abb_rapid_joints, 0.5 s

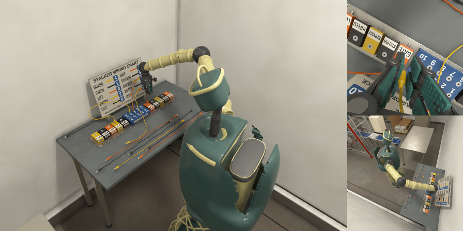R joints 126 40 26 78 -59 -68 13, 845 -508 1061, -4 -13 -99, -5 99 -13, 14. Torso joints 723. Base. Camera -263 829 2212, 42 -65 -63, -83 -55 1
MoveAbsJ [126.0,39.9,26.2,77.6,-58.6,-67.6,12.7], vmax, fine, tool0;
g_MoveTo 13.6;
Set_torso [723.2];
Set_base [0.0,0.0,0.0];

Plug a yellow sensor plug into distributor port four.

MoveAbsJ [124.4,37.8,22.2,86.9,-70.7,-35.9,39.9], vmax, fine, tool0;
g_MoveTo 0.1;
